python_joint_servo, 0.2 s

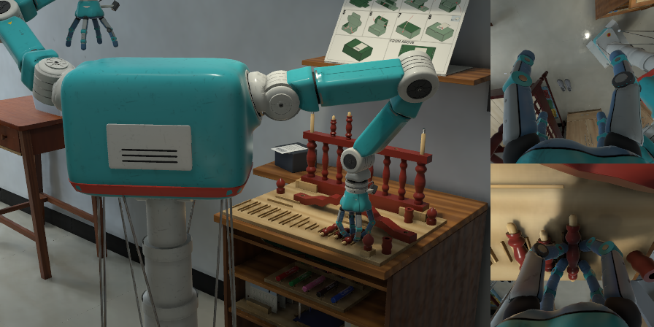R joints 14 103 -73 130 54 -38 -138, 168 -477 30, 0 0 -100, -99 -17 0, 28, tips 0 -18 123, 23 0 123, 0 24 123, -18 0 123. L joints 104 70 -65 87 -67 115 -44, 439 312 505, 0 0 -100, 0 -100 0, 126, tips 0 73 123, 73 0 123, 0 -73 123, -73 0 123. Torso joints 498. Base. Camera -1501 -368 746, 95 11 -30, 11 -99 -1
right.servo_j([0.249, 1.792, -1.272, 2.265, 0.935, -0.665, -2.408])
right.gripper.move(0.028)
right.move_thumb(0.000, -0.018, 0.123)
right.move_index(0.023, 0.000, 0.123)
right.move_middle(0.000, 0.024, 0.123)
right.move_ring(-0.018, 0.000, 0.123)
left.servo_j([1.824, 1.228, -1.132, 1.523, -1.168, 2.001, -0.761])
left.gripper.move(0.126)
left.move_thumb(0.000, 0.073, 0.123)
left.move_index(0.073, 0.000, 0.123)
left.move_middle(0.000, -0.073, 0.123)
left.move_ring(-0.073, 0.000, 0.123)
torso.move(0.498)
base.move(0.000, 0.000, 0.000)

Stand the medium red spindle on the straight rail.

right.servo_j([0.249, 1.786, -1.274, 2.260, 0.935, -0.669, -2.409])
right.gripper.move(0.011)
right.move_thumb(0.000, -0.006, 0.117)
right.move_index(0.006, 0.000, 0.115)
right.move_middle(0.000, 0.005, 0.115)
right.move_ring(-0.002, 0.000, 0.115)
left.servo_j([1.825, 1.227, -1.132, 1.522, -1.168, 2.002, -0.760])
